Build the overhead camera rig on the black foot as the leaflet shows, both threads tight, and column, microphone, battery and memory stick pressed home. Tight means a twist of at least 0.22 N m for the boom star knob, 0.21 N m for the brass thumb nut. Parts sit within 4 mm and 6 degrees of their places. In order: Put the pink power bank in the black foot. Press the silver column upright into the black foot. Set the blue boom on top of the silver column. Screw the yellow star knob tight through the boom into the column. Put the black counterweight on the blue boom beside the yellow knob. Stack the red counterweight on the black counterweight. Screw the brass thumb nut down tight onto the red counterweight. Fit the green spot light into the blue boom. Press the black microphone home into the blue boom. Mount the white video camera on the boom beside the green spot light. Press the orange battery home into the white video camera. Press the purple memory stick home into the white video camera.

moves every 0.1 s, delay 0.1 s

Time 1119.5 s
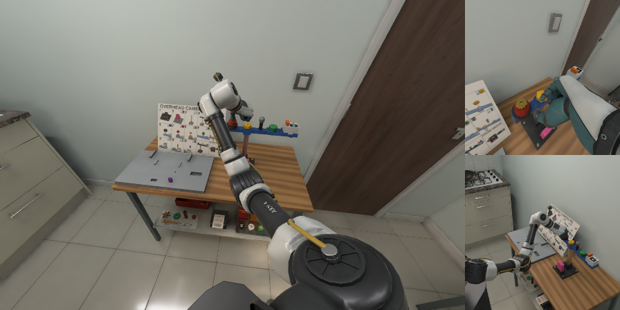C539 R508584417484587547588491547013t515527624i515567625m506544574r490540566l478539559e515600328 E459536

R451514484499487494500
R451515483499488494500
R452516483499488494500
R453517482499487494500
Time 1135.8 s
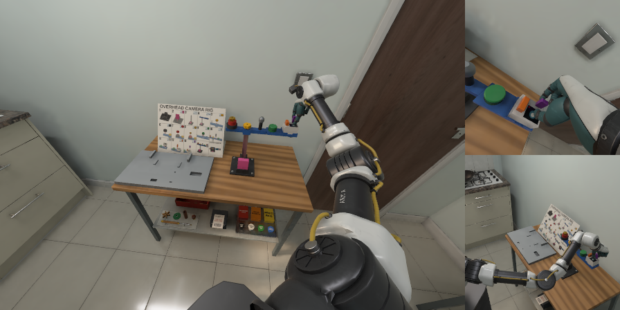C539 R581588426495600504507496600010t515529624i515565625m507543573r490541565l478539558e583571324 E459536

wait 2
R499498496
hold
R499499496
hold
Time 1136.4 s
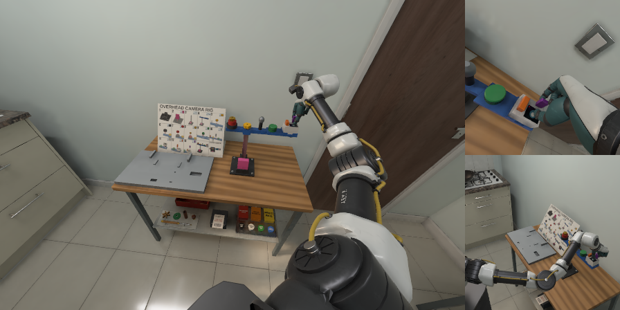C539 R581588426495600504507496600010t515529624i515565625m506543574r490541566l478539559e584570324 E459536

hold
R501494497
R501490497
R501487497
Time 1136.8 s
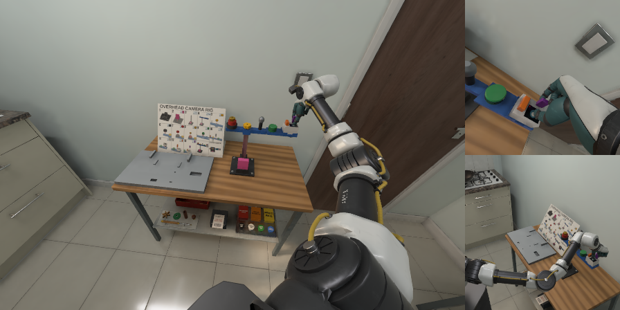C539 R581587426495600504507496600010t515529624i515565625m506543574r490541566l478539559e585570324 E459536

R499486497
R499485497
R499485497
R500485497
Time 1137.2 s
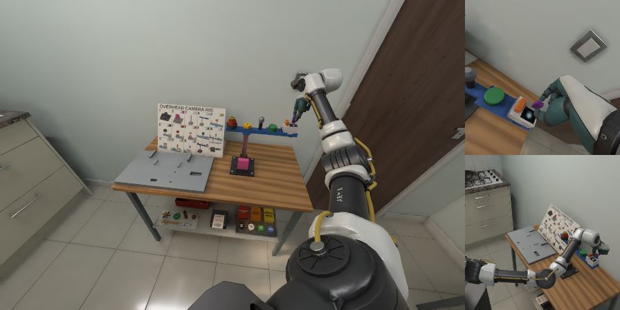C539 R581582426495600504507496600010t515529624i515565625m506543574r490541566l478539559e580571327 E459536

R500486497
R499491497
hold
R500498498
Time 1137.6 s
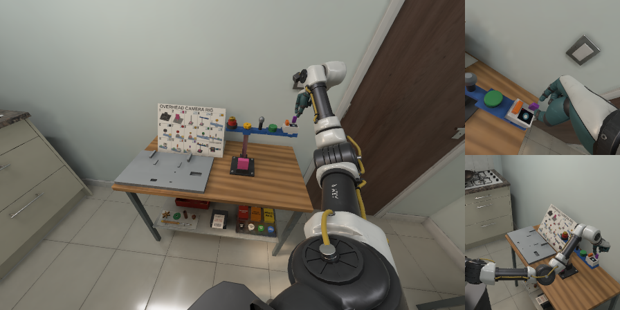C539 R581577425495600504507496600010t515529624i515565625m506543574r490541566l478539559e575571330 E459536

hold
hold
R499498496499508499500t499505500i500495500
R497498496499515499500
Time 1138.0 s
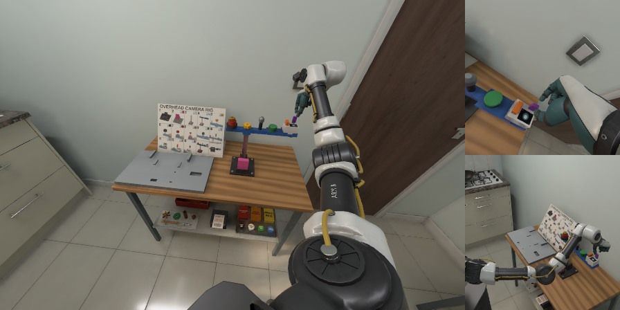C539 R581577426495600504507496600010t515529624i515565625m506543574r490541566l478539559e574571330 E459536

R496498496499518499500t500505500i501494500
R497499496498518499500t500505500i500494500
R497498497498518499500t500501500i500498500
R497498497498517498500t502515495i503484494m500500498r500500499l501500499
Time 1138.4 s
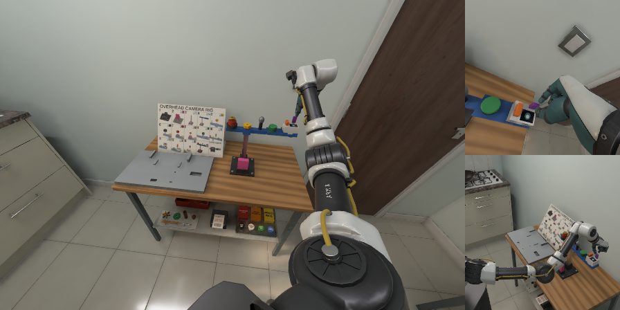C539 R580577425497600503530498595001t515535624i516558626m506543574r490541566l478539559e569573333 E459536

R497498496498517498500t500502499i500497499m500501500r500499500l501500500
R497498496498516498500t501513495i502487495m500500499r500500499l501500499
R498498497499510499500t501506498i501494498m501500497r500500497l501500497
R499498497t500499500i500501500
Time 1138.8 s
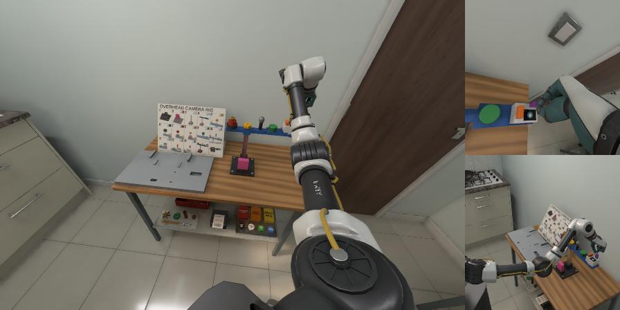C539 R579577424500600501553500585000t515540623i517552624m506544573r490540565l479539559e558573337 E459536

R501498497500501500500t500499500i500501500m500500497r500500497
Rm500500497r500500497l500501498
Rt501506498i501494498r500501498
Rt502519493i503482492
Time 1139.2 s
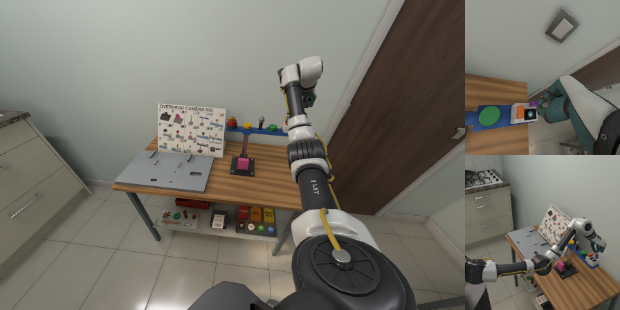C539 R579577424500600500556500583000t515539623i517553624m506544569r490540562l479540555e557573337 E459536

Rt504531484i506471483m500501498r499501498l500500499
Rt503524488i504477487m500500497r500500497l500500498
R501498499t501495502i499507502m500500506r500500502l500499502
R502499500t501493502
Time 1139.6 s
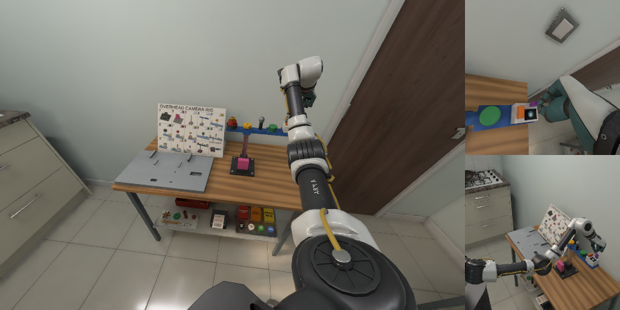C539 R579577424500600500556500583000t513543622i517550624m507544566r490541559l479540553e557573337 E459536

R502500501r500499503
R503500501m500500502r500500502l500500502
R503499501t500499500r500500502
R503499501r500500502l500500502
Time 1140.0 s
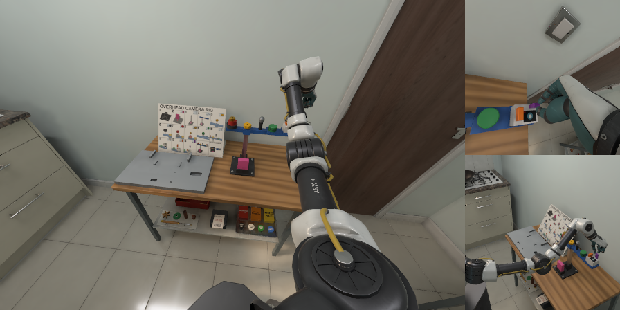C539 R580577425500600500556500583000t514536624i517557626m507544573r490540563l479539556e556572338 E459536

R502501500t500501500i499500500r500500502
R501503499i499499500r500500502l500500502
R500503498t501501501
R499503498
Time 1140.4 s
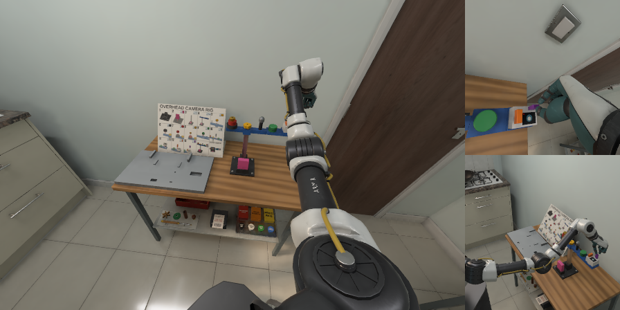C539 R581579426500600500556500583000t514537624i516557626m507543574r490540565l478539559e556572338 E459536

R500504498l501500500
R500504498t500501500
R500505497
R500507498
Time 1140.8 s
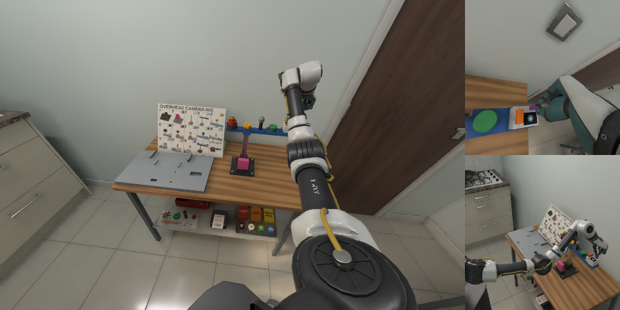C539 R581580427500600500556500583000t515537625i516556626m507543574r490540566l479539559e557573337 E459536

R500508499i500499500
R499510499t501501499
R500506498i501497499
R500504497t502503499i501497499
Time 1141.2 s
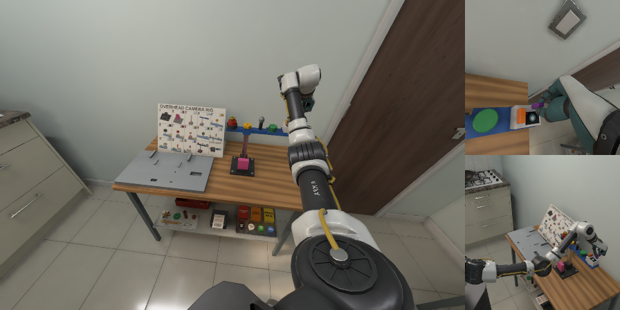C539 R581584427500600500556500583000t514536625i516558626m507543574r490540566l479539559e558575337 E459536

R499503497t502504499i500497499
R499504498i500496499
R499506498t502504499
R500506498t503505499
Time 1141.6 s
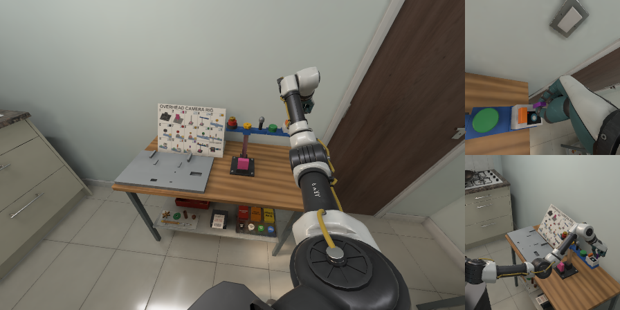C539 R581585427500600500556500583000t514536624i516557626m507543574r490540566l479539559e560576336 E459536

R500503498
R500499498t503506499i501495499
R499495498
R499494498
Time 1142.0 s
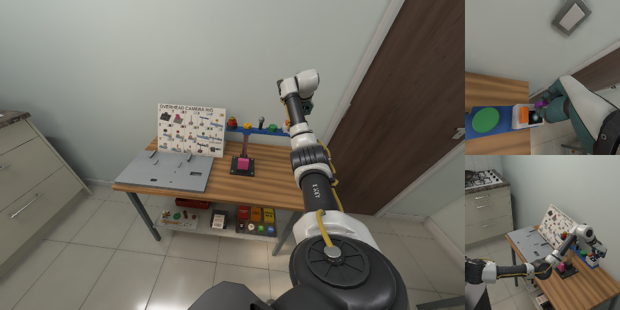C539 R581587427500600500556500583000t514536625i516557626m507543574r490540566l479539559e561577335 E459536

R500494498t503507498
R500494497i500495498
R500495497t503508498i500494498
hold
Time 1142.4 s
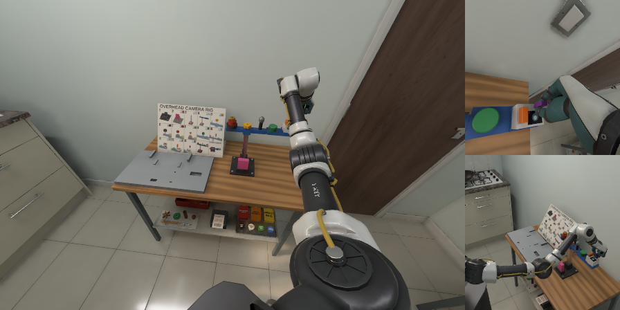C539 R581586426500600500556500583000t515536625i516557626m507543574r490540566l479539559e560576335 E459536

Rt503509498i501494498
hold
R500498498i501494497
R500500498t503509497i501493497
